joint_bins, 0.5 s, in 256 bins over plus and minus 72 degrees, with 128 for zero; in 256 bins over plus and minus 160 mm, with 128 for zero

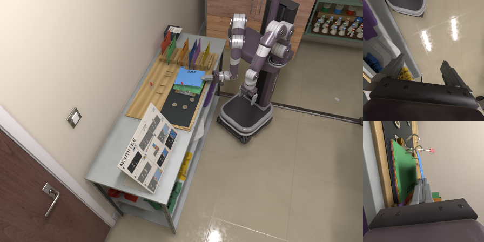R joints -40 48 48 86 79 -86 87, 461 -138 79, 77 -63 -7, 11 2 99, 0. L joints 7 12 36 101 0 31 -7, 403 230 113, 0 0 -100, 0 100 0, 94. Torso joints 690. Base. Camera 1416 864 1482, -34 -47 -81, -75 65 -6

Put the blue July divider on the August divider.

129 130 125 125 127 129 124 0 128 128 128 128 128 128 128 255 128 128 128 128
